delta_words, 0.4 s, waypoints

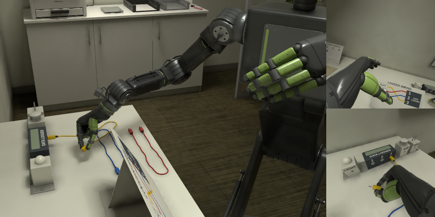R -255 659 1029, -11 82 -57, -91 15 39, 4, tips 16 29 124, 17 53 126, 7 44 63, -10 41 57, -22 41 52. L 185 226 589, -65 65 39, 62 16 77, 96, tips 15 12 123, 21 -106 124, 4 -106 125, -13 -107 122, -28 -104 102. Base. Camera 719, 1 45 89, 100 -2 0

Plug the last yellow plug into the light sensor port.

R left 5 up 7 near 30 tipnear 5 cw 16 tipright 6 close 4t502510497i501490497m500501500r499502498l500500500 L right 0 tipaway 0
